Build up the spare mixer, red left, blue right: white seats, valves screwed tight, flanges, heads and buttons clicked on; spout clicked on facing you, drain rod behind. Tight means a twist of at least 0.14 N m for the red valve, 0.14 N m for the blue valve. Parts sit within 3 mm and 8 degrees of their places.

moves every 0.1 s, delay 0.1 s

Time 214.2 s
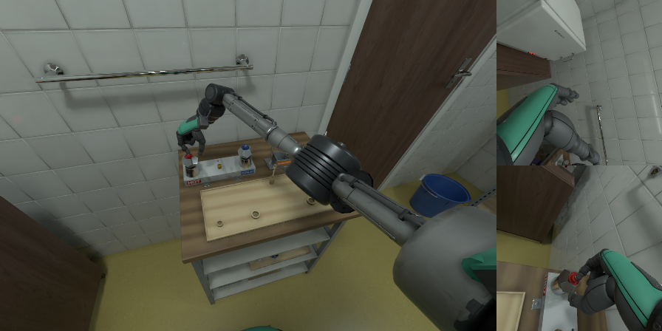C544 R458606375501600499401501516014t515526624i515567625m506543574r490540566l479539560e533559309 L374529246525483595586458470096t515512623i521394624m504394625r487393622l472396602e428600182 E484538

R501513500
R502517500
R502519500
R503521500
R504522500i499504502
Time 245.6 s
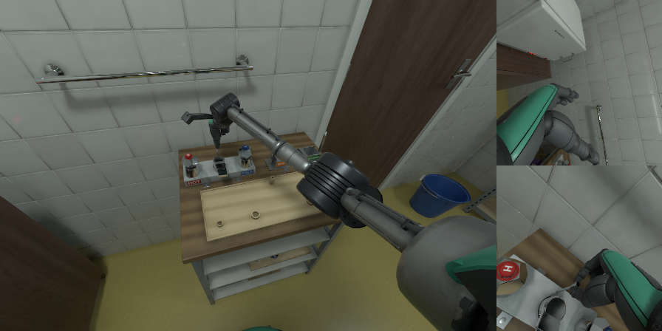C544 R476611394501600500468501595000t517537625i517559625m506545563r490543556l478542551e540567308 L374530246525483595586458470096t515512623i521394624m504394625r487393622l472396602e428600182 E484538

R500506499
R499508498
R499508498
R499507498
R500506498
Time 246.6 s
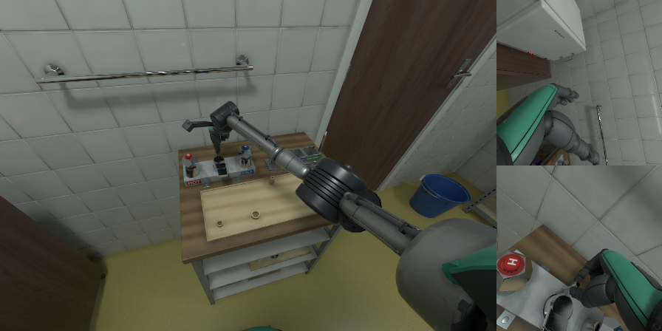C544 R476617393501600500468500595000t517537625i517559625m506545563r490543556l478542551e540569307 L374530246525483595586458470096t515512623i521394624m504394625r487393622l472396602e428600182 E484538

hold
Rt501509497i501491497
Rt500501500i500499500
Rt500499500i500501500
Rt500499500i500501500
Rt500498500i500502500
Rt500498500i500502500
Rt499490500i499508500m500499504r500498503l500499503
Rt499492500i499507500m500498507r500497504
Ri499504500m500499508r500498507l501498506
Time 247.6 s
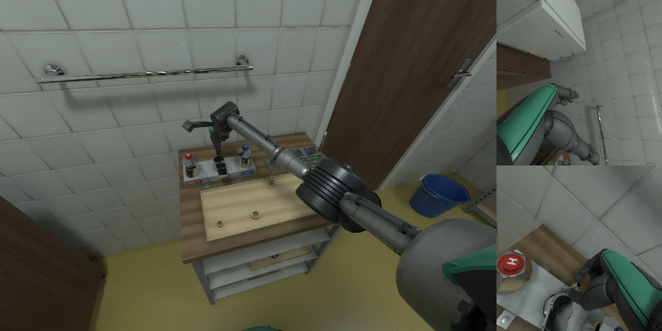C544 R476617393501600500468501595013t516528625i516567626m506543567r490541559l478541553e540569307 L374530246525483595586458470096t515512623i521394624m504394625r487393622l472396602e428600182 E484538

Rm500500506l501500504
Rm500501504r500500504l500500503
Ri499500500m500500502l500500502
Rm500500502r500500502
hold
Rl501500501
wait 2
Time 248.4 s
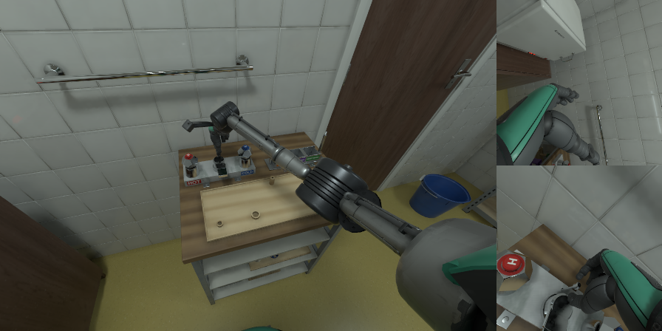C544 R476617393501600500468501595015t515526625i515568626m506543574r490540566l479540559e540569307 L374530246525483595586458470096t515512623i521394624m504394625r487393622l472396602e428600182 E484538

R500486499t500496500i500503500l500499501
R502473497501500501500t500490500i500509500e511495505
R511470489504499502500t500485500i500514500
R521474478507498503500t500486499i500514499
R527475471509497504500
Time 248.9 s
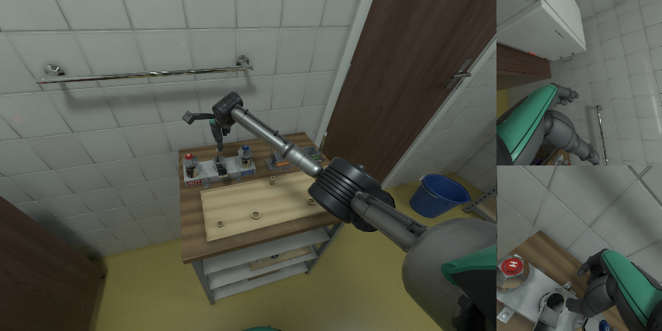C543 R480606388498600506466494594035t515512625i515582626m506543574r490540566l478539560e552572306 L374530246525483595586458470096t515512623i521394624m504394625r487393622l472396602e429600182 E484538

R529474468510496505500
R529474467510496505500i500501500
R529474467510496504500
R528475468510496504500
R527477470509496504500
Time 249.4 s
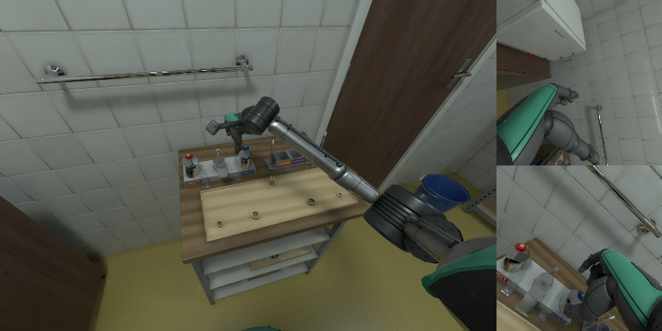C543 R495591371488596526461472588042t515508624i515586625m506543574r490540566l478539560e579579297 L374530246525483595586458470096t515512623i521394624m504394625r487393622l472396602e428600182 E484538

R523481475507497504500e537495483
R517485482506498503500
R510491490
R503497496501499500500
hold
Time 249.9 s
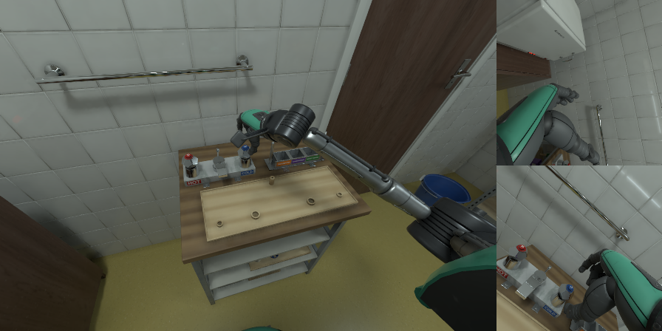C543 R502584363483593534460462583042t515508624i515586625m506543574r490540566l478539560e592577291 L374530246525483595586458470096t515512623i521394624m504394625r487393622l472396602e428600182 E484538

hold
hold
hold
hold
hold
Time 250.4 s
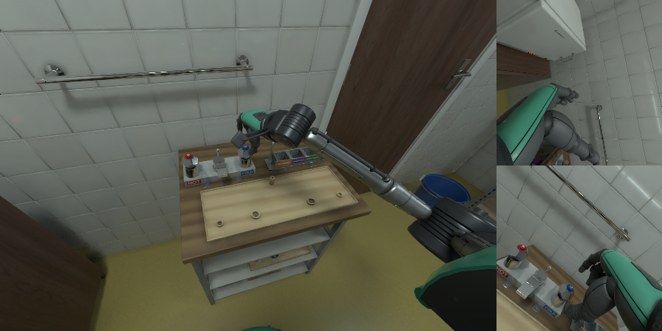C543 R502584363483593534459462583042t515508624i515586625m506543574r490540566l478539560e592577290 L374530246525483595586458470096t515512623i521394624m504394625r487393622l472396602e428600182 E484538

hold
hold
hold
hold
hold
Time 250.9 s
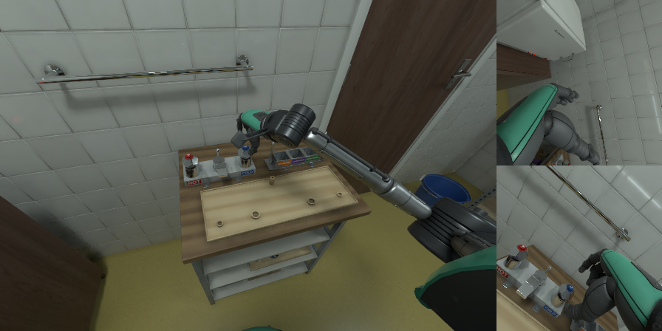C543 R502584363484593534459462583042t515508624i515586625m506543574r490540566l478539560e592577290 L374530246525483595586458470096t515512623i521394624m504394625r487393622l472396602e428600182 E484538

done
